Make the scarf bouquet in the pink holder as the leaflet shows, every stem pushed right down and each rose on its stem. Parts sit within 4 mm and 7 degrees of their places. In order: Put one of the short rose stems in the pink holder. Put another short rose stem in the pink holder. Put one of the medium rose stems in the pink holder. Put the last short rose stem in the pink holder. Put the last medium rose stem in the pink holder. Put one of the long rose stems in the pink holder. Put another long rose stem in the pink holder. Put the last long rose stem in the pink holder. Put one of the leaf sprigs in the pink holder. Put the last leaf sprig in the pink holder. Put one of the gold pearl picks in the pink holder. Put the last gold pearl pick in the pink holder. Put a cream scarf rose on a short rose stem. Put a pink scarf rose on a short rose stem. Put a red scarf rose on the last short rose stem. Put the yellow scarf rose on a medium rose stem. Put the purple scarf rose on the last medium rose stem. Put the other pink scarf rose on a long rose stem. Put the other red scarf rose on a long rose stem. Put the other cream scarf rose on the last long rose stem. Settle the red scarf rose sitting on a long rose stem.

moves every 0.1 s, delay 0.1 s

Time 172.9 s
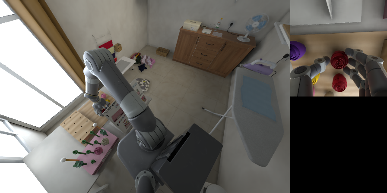C555 R399716358500600500441501420050t500464676i530526678m500537678r470526678e451564341

Ri500497499m500491499r500498499
R500499499m500490498
R500493499
R500484500m500489498r500499500
R500470501
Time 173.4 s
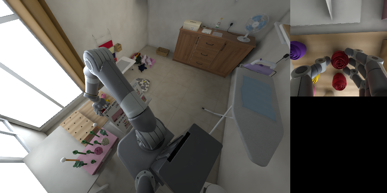C555 R400712358500600500441501420049t500465676i530525677m500537678r470524677e453562340

R500460500
R499453498500499500500
R498450493499497500500
R497452487499491500500
R496457481500485500500
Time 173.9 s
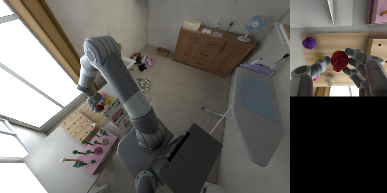C555 R399687355499600500446500416049t500465676i530525677m500537679r470523677e464547332

R493463473500482499500
R491468467499482499500
R490474462499482499500
R490479459499482500500
R490483456499483500500
